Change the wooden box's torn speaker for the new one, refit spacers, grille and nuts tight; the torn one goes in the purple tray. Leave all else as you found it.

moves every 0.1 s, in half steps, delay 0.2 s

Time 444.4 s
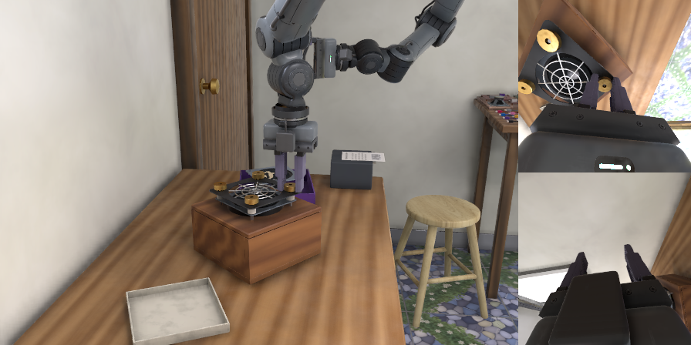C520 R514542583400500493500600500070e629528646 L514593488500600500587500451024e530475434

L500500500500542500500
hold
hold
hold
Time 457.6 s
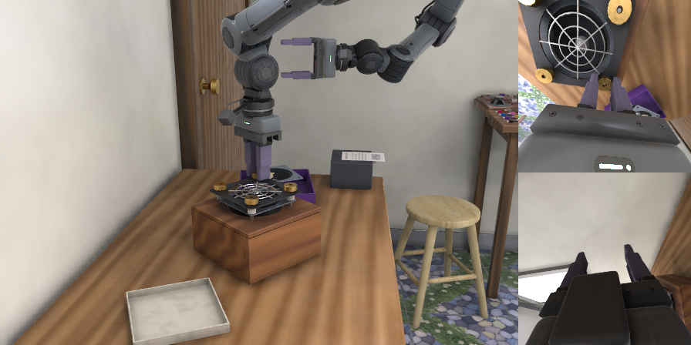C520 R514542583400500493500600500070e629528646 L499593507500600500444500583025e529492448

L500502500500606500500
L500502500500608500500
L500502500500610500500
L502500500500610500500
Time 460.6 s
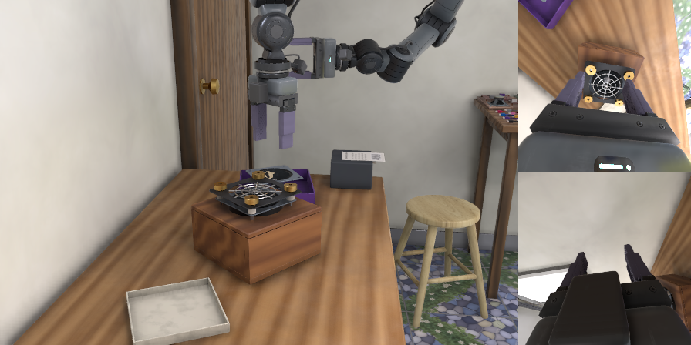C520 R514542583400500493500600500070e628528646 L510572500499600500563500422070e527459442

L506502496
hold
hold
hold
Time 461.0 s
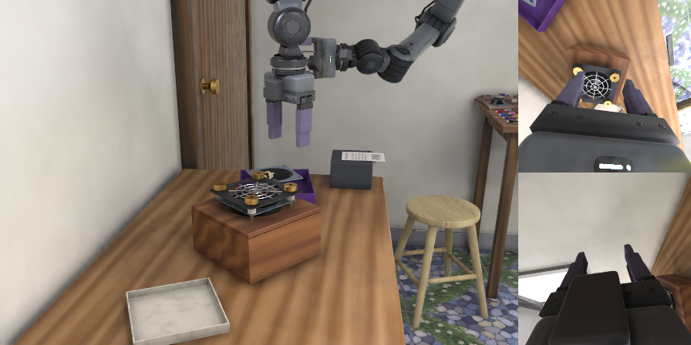C520 R514542584400500493500600500070e628528646 L514572498500600500563500423070e528459440

hold
hold
hold
hold
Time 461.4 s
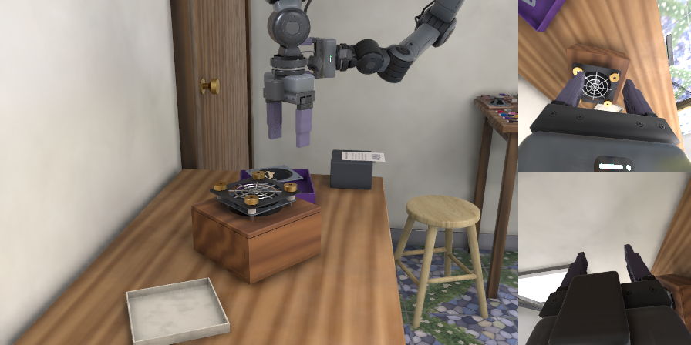C520 R514542583400500493500600500070e628528646 L514572498500600500563500423070e528459440

hold
hold
hold
hold
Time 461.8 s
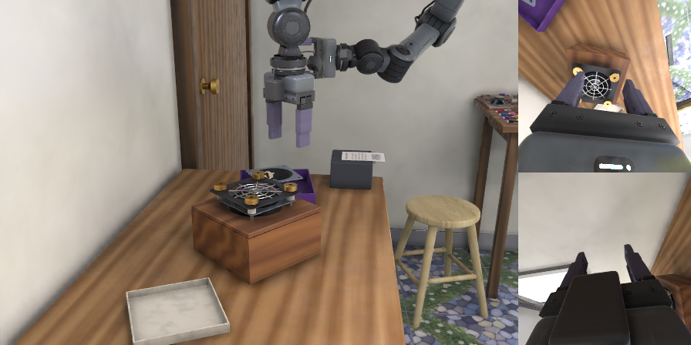C520 R514542583400500493500600500070e628528646 L514572498500600500563500423070e528459440

done
